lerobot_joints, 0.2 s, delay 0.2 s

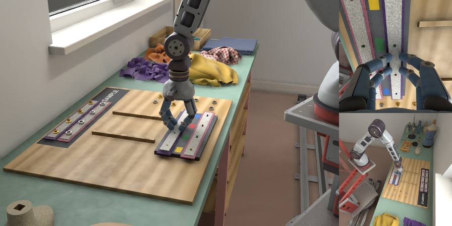R joints 61 40 120 -1 20 2, 507 -409 45, 0 0 -100, 48 -88 0, 13, tips 19 -13 145, 18 15 145, -18 15 146, -18 -16 146. Torso joints 417. Base. Camera 1322 362 581, -65 -64 -41, -71 71 0
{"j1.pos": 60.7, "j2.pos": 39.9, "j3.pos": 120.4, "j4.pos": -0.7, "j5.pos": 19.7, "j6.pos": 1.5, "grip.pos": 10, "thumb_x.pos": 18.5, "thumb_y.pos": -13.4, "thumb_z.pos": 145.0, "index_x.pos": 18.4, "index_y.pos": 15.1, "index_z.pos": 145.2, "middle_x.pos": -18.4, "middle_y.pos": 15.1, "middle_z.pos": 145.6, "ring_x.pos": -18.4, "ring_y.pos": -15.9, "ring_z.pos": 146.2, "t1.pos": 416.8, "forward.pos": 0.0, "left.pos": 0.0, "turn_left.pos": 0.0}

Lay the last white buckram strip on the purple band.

{"j1.pos": 60.8, "j2.pos": 40.2, "j3.pos": 120.3, "j4.pos": -0.7, "j5.pos": 19.3, "j6.pos": 1.5, "grip.pos": 22, "thumb_x.pos": 18.5, "thumb_y.pos": -21.4, "thumb_z.pos": 147.0, "index_x.pos": 18.4, "index_y.pos": 21.9, "index_z.pos": 146.9, "middle_x.pos": -18.4, "middle_y.pos": 22.2, "middle_z.pos": 146.6, "ring_x.pos": -18.4, "ring_y.pos": -22.0, "ring_z.pos": 147.2, "t1.pos": 416.8, "forward.pos": -0.1, "left.pos": 0.0, "turn_left.pos": 0.0}
